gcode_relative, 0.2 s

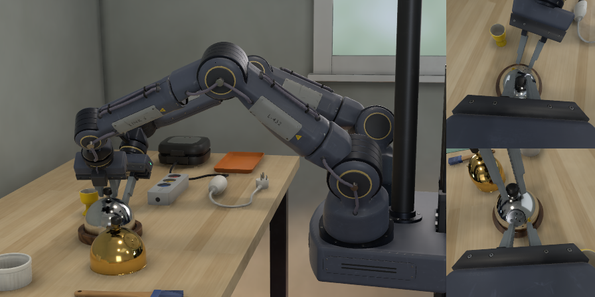R 637 117 67, 1 68 -73, 100 -3 -1, 26. L 631 181 110, 16 -60 -79, -97 -26 0, 21. Camera -90 1633 575, 28 -93 -22, -96 -29 -2

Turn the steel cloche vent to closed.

T1 G91 G1 X4.8 Y0.1 Z-0.3 A0.0 B-0.2 C0.1 S26.1
T2 G91 G1 X0.0 Y0.0 Z0.0 A0.0 B0.0 C0.0 S0.0
